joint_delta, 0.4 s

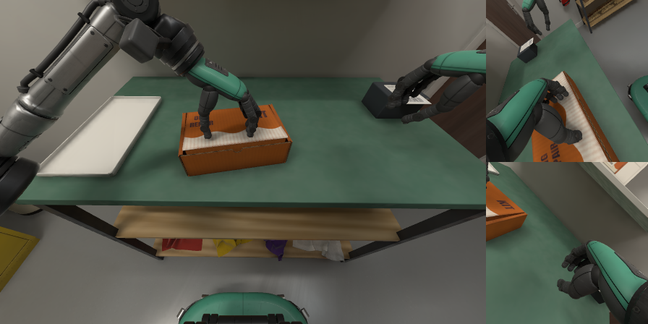R joints 28 62 23 127 75 -82 8, 504 -319 963, 25 9 -96, 91 32 27, 24, tips 15 27 124, 21 66 126, 4 67 126, -12 67 122, -28 69 109. L joints 89 35 -52 104 96 -87 -15, 486 29 923, -8 2 -100, -14 99 3, 74, tips 15 -2 124, 21 -91 125, 4 -92 125, -13 -92 122, -27 -91 108. Torso joints 121. Base. Head 0 33. Camera 216 0 1146, 64 0 -77, 0 -100 0

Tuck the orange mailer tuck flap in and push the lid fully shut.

R464471548396433539435499t500500500i500499500r500500500l500500500 L484505495502490510490501t500500500i500500500m500500500r500500500l499497499 B500500500
